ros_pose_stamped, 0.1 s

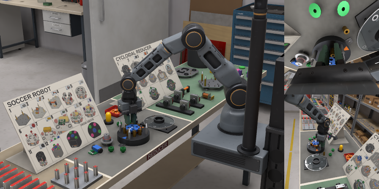R 470 222 60, -1 0 -100, -53 -85 1, 17. Base. Camera -544 1677 899, 51 -78 -37, -84 -54 -2
pose: {position: {x: 0.4701, y: 0.2223, z: 0.0595}, orientation: {x: 0.962, y: -0.273, z: -0.005, w: 0.003}}
gripper: {position: 0.0173}
base: {forward: 0.0000, left: 0.0000, turn_left: 0.000}

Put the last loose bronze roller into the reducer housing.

pose: {position: {x: 0.4701, y: 0.2224, z: 0.0644}, orientation: {x: 0.962, y: -0.274, z: -0.004, w: 0.003}}
gripper: {position: 0.0273}
